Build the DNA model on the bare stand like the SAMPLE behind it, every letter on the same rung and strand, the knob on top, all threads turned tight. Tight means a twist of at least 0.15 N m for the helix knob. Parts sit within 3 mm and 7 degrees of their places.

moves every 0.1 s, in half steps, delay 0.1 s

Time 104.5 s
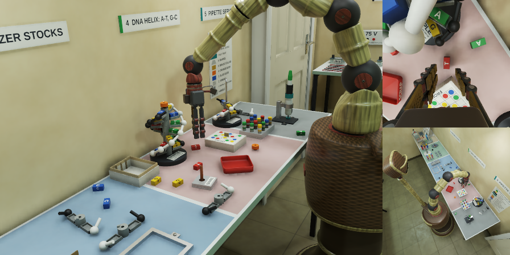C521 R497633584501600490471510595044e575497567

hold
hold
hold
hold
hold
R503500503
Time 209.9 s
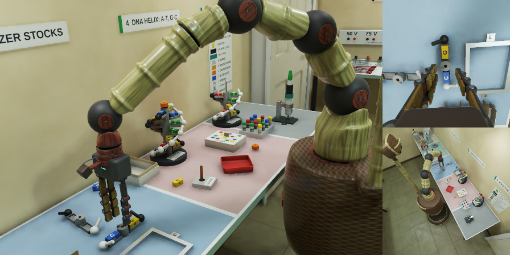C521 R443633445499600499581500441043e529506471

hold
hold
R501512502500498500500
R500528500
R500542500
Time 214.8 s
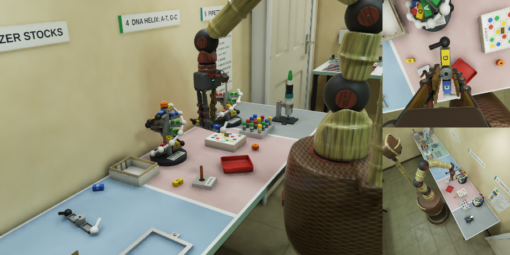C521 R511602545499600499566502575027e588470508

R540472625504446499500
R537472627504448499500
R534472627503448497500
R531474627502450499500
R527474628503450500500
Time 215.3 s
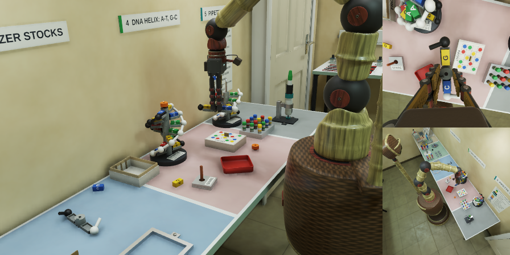C521 R520596572499600499531501595027e587471515

R527472628503452500500
R528472629503452500500
R528472629503454500500
R530474628503456500500
R527472628503460500500
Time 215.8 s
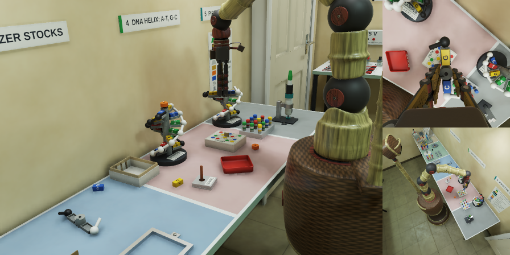C521 R527590607499600499486501599027e583475533

R528472627503462500500
R527470628503464500500
R527472625503466500500
R526474618503472500500
R525478603503476500500
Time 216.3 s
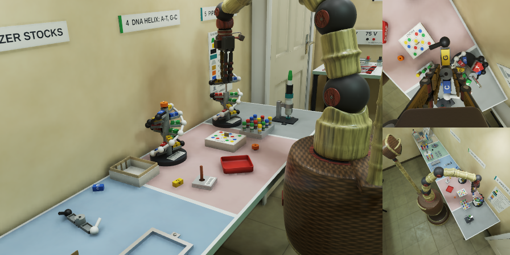C521 R533583639499600498456501590027e581484553

R519480577503484500500
R512486547503490500500
R505490519
R503494503502498499500
R502496499
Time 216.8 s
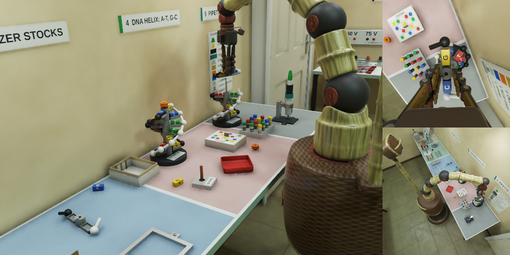C521 R537581654499600499447500585027e580489560

hold
hold
hold
hold
R501494494
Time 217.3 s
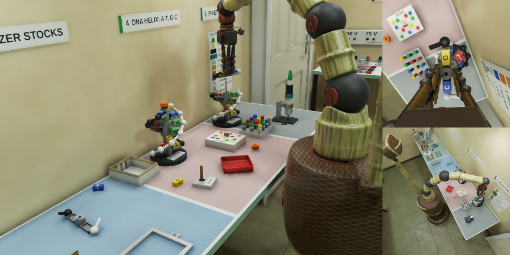C521 R537581654500600499446501584027e580489561

R499494493
hold
hold
hold
R501500504
R502504512
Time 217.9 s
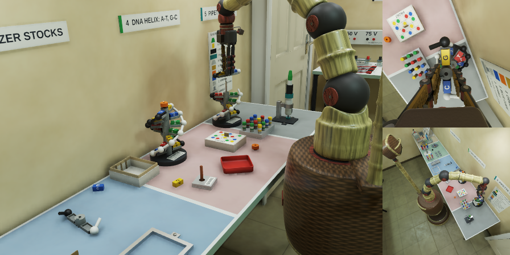C521 R536581653500600499446501584027e580489560

R499508521501502502500
R499508527
R499508524
R501506517
R501508507
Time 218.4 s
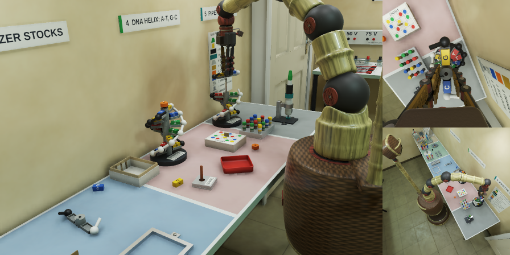C521 R536584660499600499447500585027e579493566

R501508502
R502510496
R502512496
hold
hold
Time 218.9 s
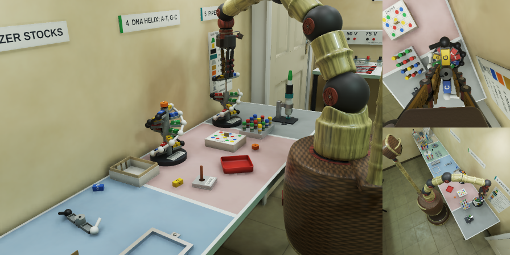C521 R536587660499600500447500585027e579494566

hold
hold
R502508496
R502522499
R502546499
R502556499
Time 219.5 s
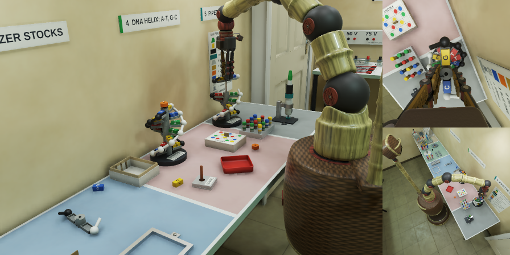C521 R536589660499600500447500585027e578495567

R502558496
R500562497
R500534500
R500506497
R502502499
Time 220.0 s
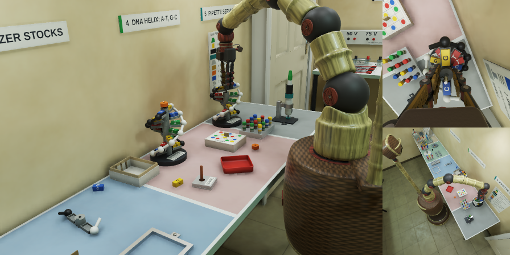C521 R536602660499600499447500585027e577498569

R502504499
hold
hold
hold
R502492499501496504500
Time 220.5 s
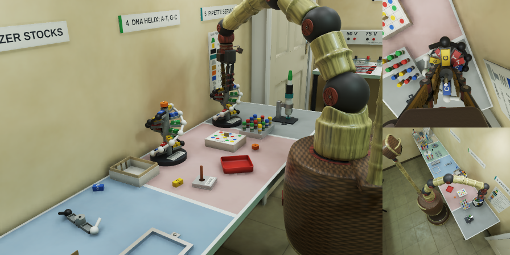C521 R536603660499600499447500585027e577499569

R502488499501492507500
R502490499501490504500
R502492499500492503500
R502502499
R502506499500498500500
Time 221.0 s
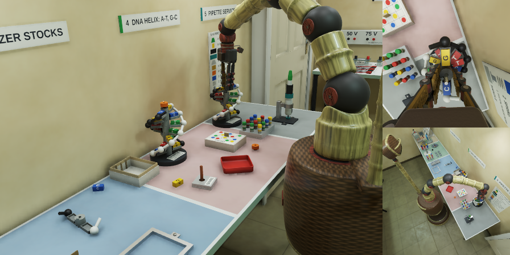C521 R536603660496600499442498582027e578498569

R502508499
R502506499
hold
hold
R502498499500502500500
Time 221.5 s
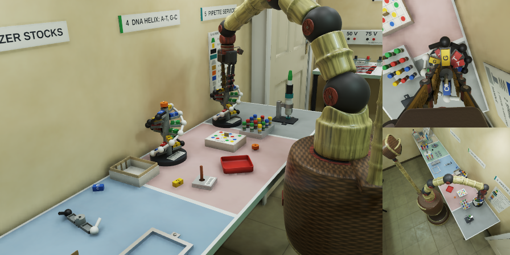C521 R536604660496600499442498581027e578499570

R503498497500504500500
R503498497500508500500
R503498497500510500500
hold
hold
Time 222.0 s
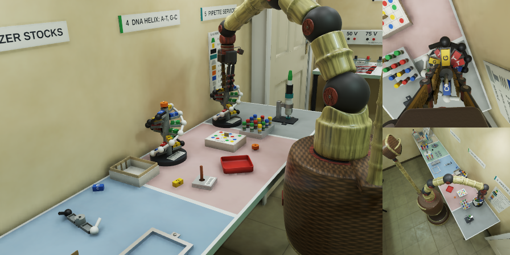C521 R536604660496600500446498584027e578499570

hold
R502496499
hold
hold
hold
R503496497500500500516
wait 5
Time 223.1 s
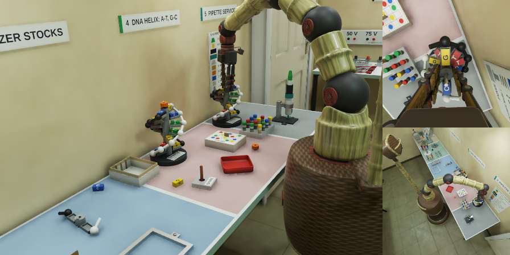C521 R536604661497600499446499584036e578499570

hold
hold
R500490497
R500478497
R500454497501500502500
R502420496
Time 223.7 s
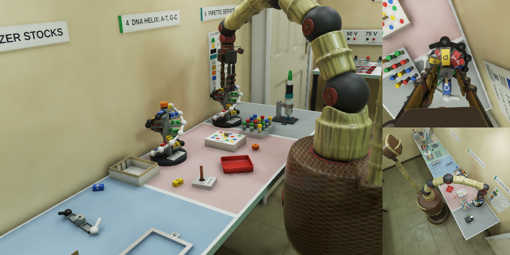C521 R536603660497600499446499584044e578498569

R502390493
R500372487500498500500
R492382465499496498500
R481416426499494498500
R470456387
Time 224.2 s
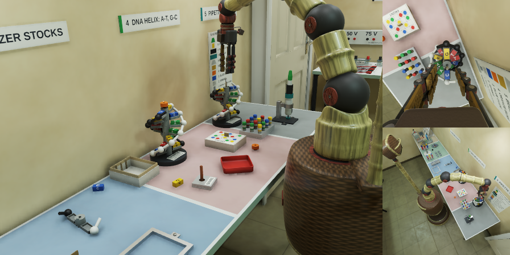C521 R535578658496600500445498584044e580490563

R468488369500496500500
R468510366500496500500
R468526369499494498500
R468530372499494498500
R468532372497494500500
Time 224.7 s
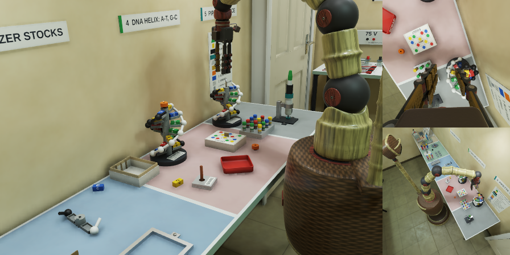C521 R527576628497600501442498581044e582477541

R469532370497494500500
R469532370497494500500
R468530372499494498500
R468532372499494498500
R466532373499494498500
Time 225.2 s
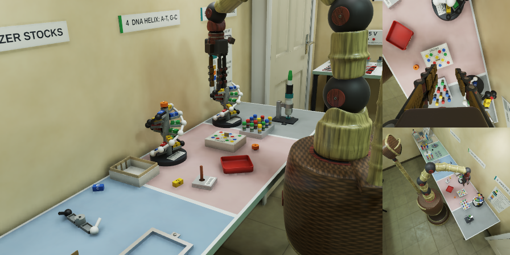C521 R519584596498600500438499578044e584472524

R468532372498494501500
R465532371498494501500
R463536373497494500500
R460540375497494500500
R457546380497494500500
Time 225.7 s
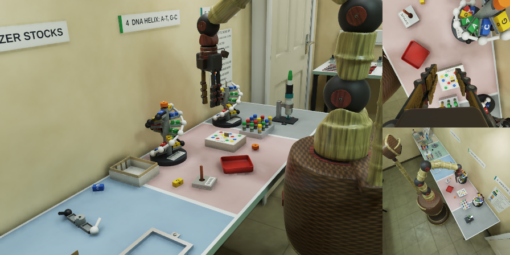C521 R510593565499600501434499575044e585470513

R454550383498494501500
R447554388498494501500
R444562393498494501500
R440568401497494500500
R437572407
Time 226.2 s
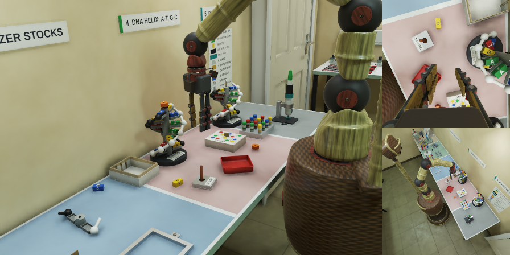C521 R498607536500600501430499571044e577473507

R435578411498496501500
R436580418498496501500
R445582429498496501500
R455576444
R472558466497498503500
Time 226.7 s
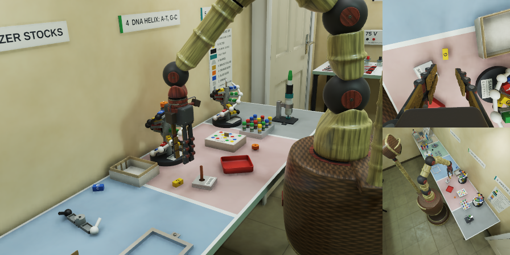C521 R482629513501600501427500569044e553486502

R486536486
R496516498
R501502502500500503500
hold
hold
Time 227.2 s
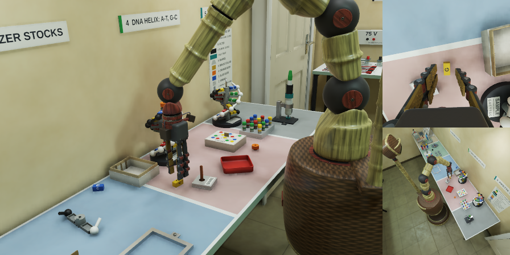C521 R479636509500600500427500568044e550489502

hold
R500498503
R500498503
R499498506
R501498507
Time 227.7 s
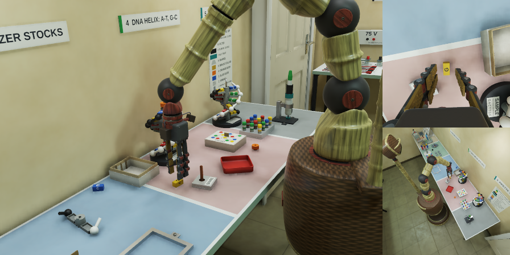C521 R479636510500600500427500568044e550489502

hold
hold
R503498500
hold
R503500500500500500488
R503510500500502500500
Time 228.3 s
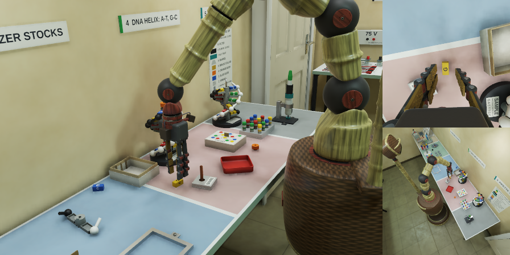C521 R479636510500600500427500568044e549489502

R504520499
R504526499
R503524500
R501518502
R503512500
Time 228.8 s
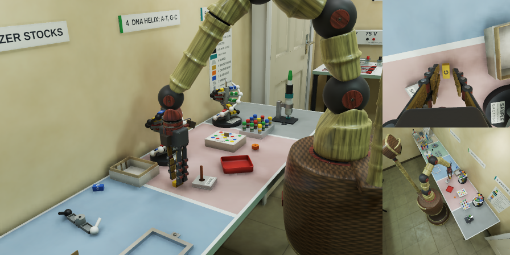C521 R479642510500600500427500569032e547492502

R503504500
hold
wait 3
R503496500
R504496499
hold
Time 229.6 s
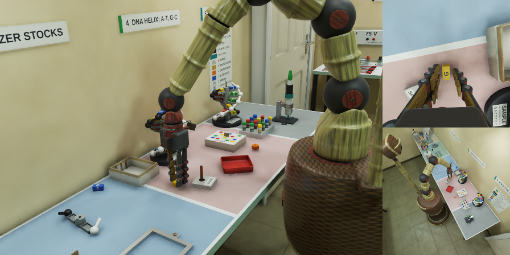C521 R479643510500600500427500569032e546492502

hold
hold
R503498503500500500480
hold
hold
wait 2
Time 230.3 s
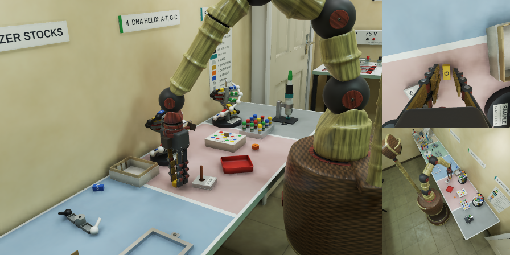C521 R479643510500600500427500569028e546493502

hold
hold
hold
R503492500500500500494
R503478500
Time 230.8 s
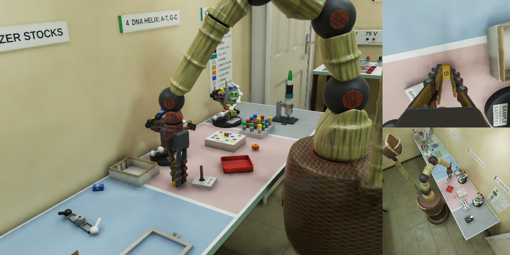C521 R479643510500600500427500569017e546493502

R499458498498504501500
R491430492498516501500
R475414479500528500500
R449418454500540500500
R426436431499548498500
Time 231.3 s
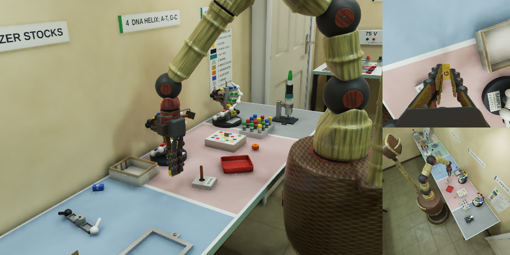C521 R474628505499600500440499580017e551486500

R412452420499556498500
R407460418499560498500
R412466420498564501500
R412468420500566503500
R414472420500566503500
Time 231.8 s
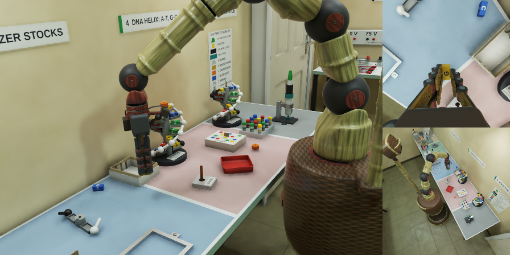C521 R454619487501600501482500598017e542490492

R410478418498566501500
R410488418498566501500
R409502420498564501500
R412522420500560503500
R419542426498554504500
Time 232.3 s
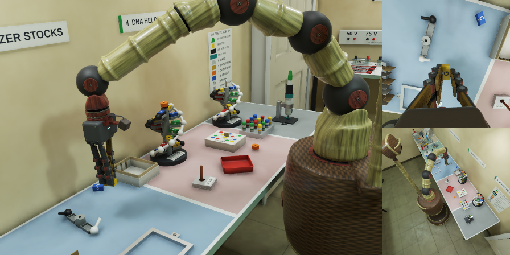C521 R428618464501600501542499591017e524507480

R433562436498546504500
R449568454498536504500
R471558474498524501500
R490538490500512503500
R498514501
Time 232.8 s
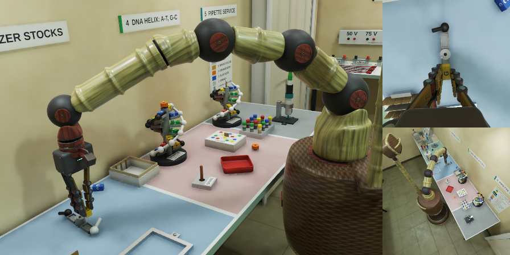C521 R416632453501600500565499576017e514524475

R505502503498502501500
R503496503
R503498503500500500500
hold
hold
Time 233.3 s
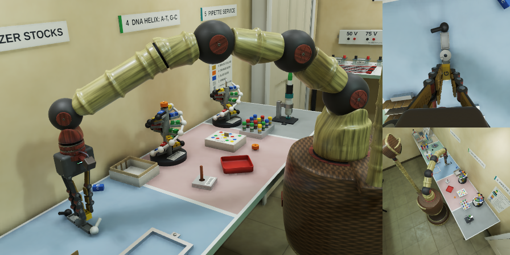C521 R416634453500600500566500575017e513525474

R503506500
R503518500
R503530500499500498500
R503532500
R504526502
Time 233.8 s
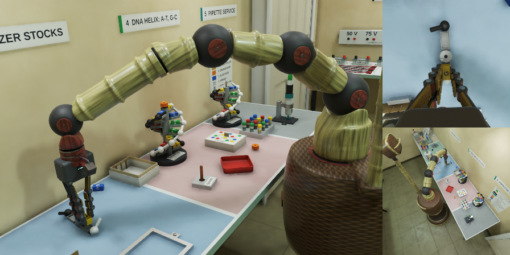C521 R416638453501600500566499575017e512528474

R504516502
R504508502
R503506503
hold
hold
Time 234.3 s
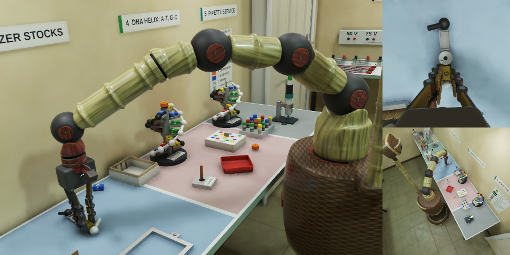C521 R416643453501600500566500575017e511531474

R503498500
hold
hold
hold
R503498500500500500514
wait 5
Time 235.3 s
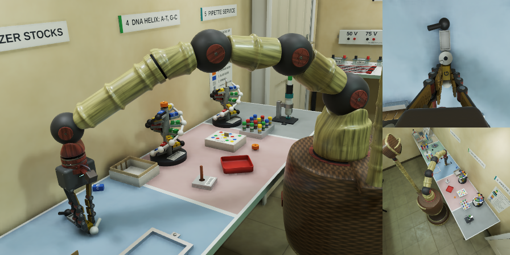C521 R416643453501600500566499575021e511531474

hold
hold
R504490502
R504480502
R503460503498498501500
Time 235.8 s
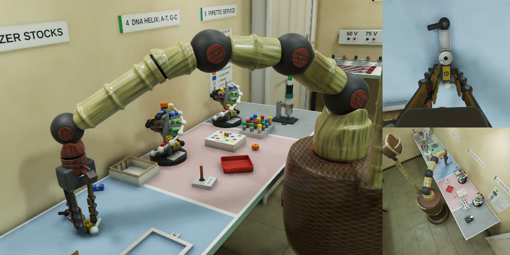C521 R416643453501600500566499575031e511531474

R503432503500494500500
R501414514500486500500
R499418550503474500500
R495442589503466500500
R490466614502460499500
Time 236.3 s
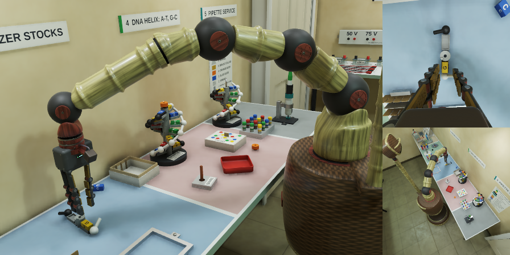C521 R416628457500600500558500581031e514522476

R488484621503456497500
R489494623504452499500
R490498621506452501500
R490506621504454502500
R490520614504458502500
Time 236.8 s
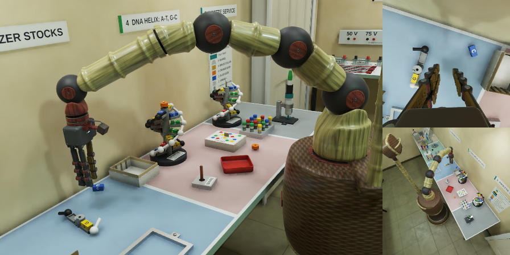C521 R413624486500600503524497597031e513520490

R491540597504464502500
R494550572504472502500
R497546541501482502500
R501532517501492502500
R504514505
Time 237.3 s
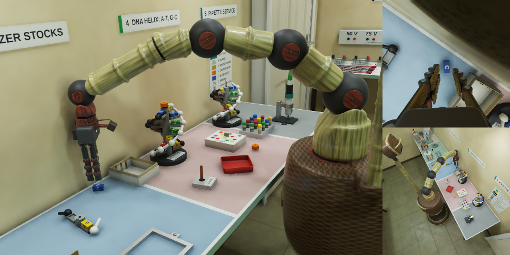C521 R410634507499600505496495600031e510526500

hold
hold
hold
R503508500500498500500
R502520499
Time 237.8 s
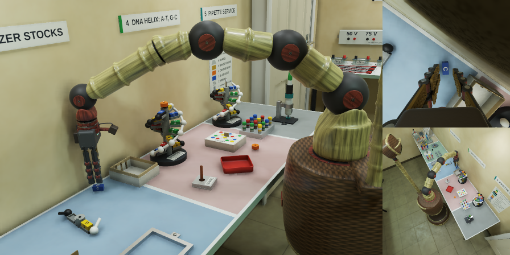C521 R410636508498600505495495600031e510527500

R503528500
R503526500
R504520502
R503514500
hold
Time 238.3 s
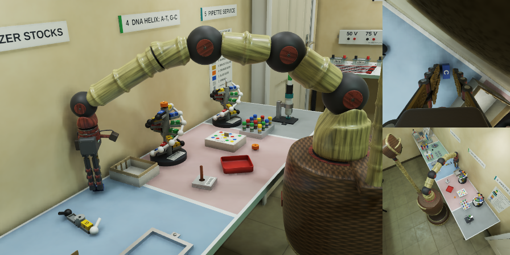C521 R410643508498600505494495600031e509531500

hold
hold
R504496502
hold
hold
R503496500500500500481
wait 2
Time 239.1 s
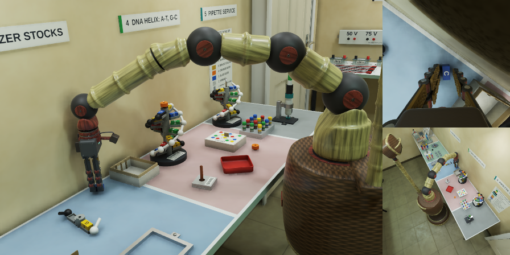C521 R410644508498600505494495600031e509531500

hold
hold
hold
hold
hold
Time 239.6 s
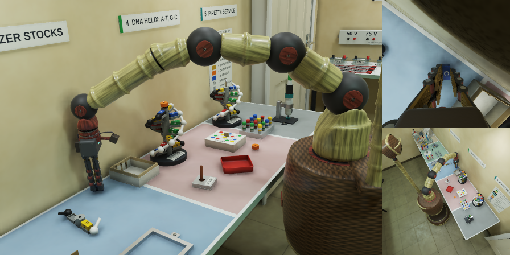C521 R410644507498600505494495600018e509531500

R503494503
R503480503500498503494
R503462500500492503500
R501438486500468500500
R500426472500440497500
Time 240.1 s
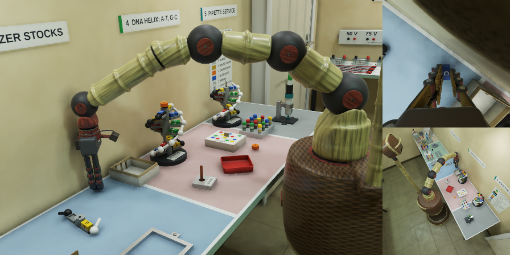C521 R410640508497600505492495600017e510529500

R493424457500418500500
R494434448500408500500
R493446444500402500500
R492452442500400500500
R492462439500400500500
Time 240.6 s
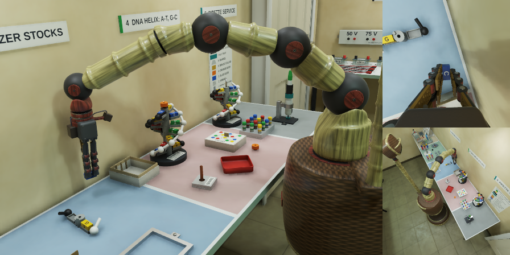C521 R408624496495600503426494567017e513521494

R492472437500400500500
R494488435500400500500
R491500435497400500500
R490514434498402501500
R491530435498404501500
